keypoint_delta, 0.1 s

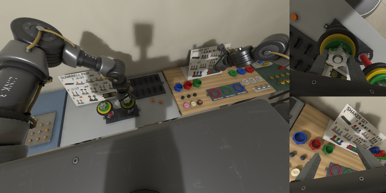R 461 455 497, 9 75 66, 55 -59 59, 84. L -126 613 300, 0 100 0, -78 0 -63, 46. Base. Head -14 62. Camera 860, 0 88 47, 100 0 0

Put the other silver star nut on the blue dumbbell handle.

R499500501 L499502500508500507493500494 B500500500
